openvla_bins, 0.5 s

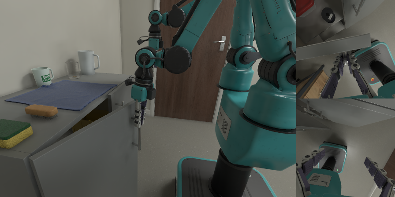R 30 -163 848, -3 93 38, 19 -37 91, 116. L -35 94 609, -12 90 41, 49 -31 82, 11. Camera 1044, 3 -93 -37

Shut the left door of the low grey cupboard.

128 128 128 128 128 128 255 66 114 155 130 82 109 0
